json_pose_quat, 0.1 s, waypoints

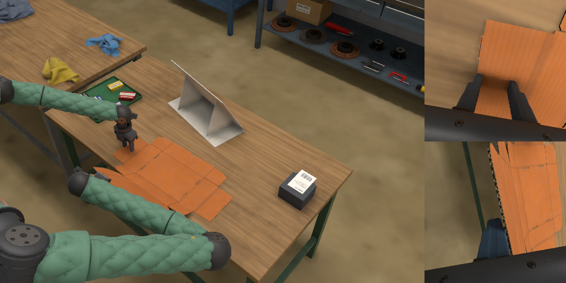R 502 14 969, 51 17 -84, 85 -2 52, 0. L 825 261 795, 0 0 -100, -2 -100 0, 40. Base. Camera -40 -903 2251, 56 42 -71, 61 -79 1
{"right": {"position": [0.502, 0.014, 0.969], "rotation": [0.132, 0.668, 0.689, 0.248], "gripper": 0.000}, "left": {"position": [0.825, 0.261, 0.795], "rotation": [0.001, -1.000, 0.008, 0.000], "gripper": 0.040}, "base": [0.000, 0.000, 0.000]}

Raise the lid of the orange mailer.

{"right": {"position": [0.559, 0.013, 1.024], "rotation": [0.107, 0.678, 0.693, 0.222]}, "left": {"position": [0.825, 0.261, 0.785], "rotation": [0.001, -1.000, 0.008, -0.001]}}
